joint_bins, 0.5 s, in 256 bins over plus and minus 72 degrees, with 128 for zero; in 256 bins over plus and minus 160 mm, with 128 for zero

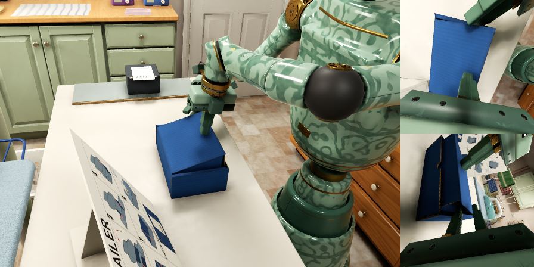R joints 14 37 -28 125 44 -41 -63, 489 -105 103, 72 63 -29, 35 3 94, 24. L joints 103 16 -99 95 116 -92 15, 481 9 124, 11 -7 -99, -99 3 -11, 0. Torso joints 326. Base. Camera 743 679 606, -29 -77 -57, -95 31 6

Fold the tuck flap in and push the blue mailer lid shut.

109 148 146 132 143 154 130 55 126 128 127 129 125 129 129 0 128 128 128 128
